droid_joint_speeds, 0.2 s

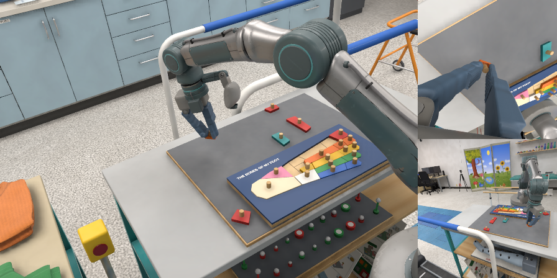R joints -16 50 59 -7 82 -119, 672 158 882, -15 -17 -97, -67 -71 22, 11. Torso joints 54. Base. Camera -133 571 1508, 73 -36 -58, -51 -85 -11

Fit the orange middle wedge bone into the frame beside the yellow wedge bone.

[0.25, -0.51, 0.96, 0.38, -0.37, 1.54, 0.90, 0.000, 0.000, 0.000, 0.00]
